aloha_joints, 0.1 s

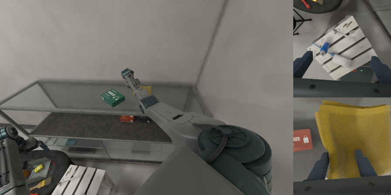R joints 61 16 37 -16 -94 28, 773 -529 1065, -2 -42 -91, -69 -65 31, 50. L joints 44 0 63 0 -107 0, 724 239 990, 0 0 -100, 0 -100 0, 110. Torso joints 894. Camera 121 -59 1617, 58 -52 -62, -67 -75 0
[0.771, 0.000, 1.102, -0.001, -1.870, 0.000, 1.00, 1.066, 0.287, 0.645, -0.285, -1.636, 0.493, 0.45, 0.894]

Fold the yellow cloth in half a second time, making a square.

[0.770, -0.001, 1.105, -0.003, -1.872, 0.000, 1.00, 1.042, 0.319, 0.705, -0.178, -1.649, 0.498, 0.45, 0.894]
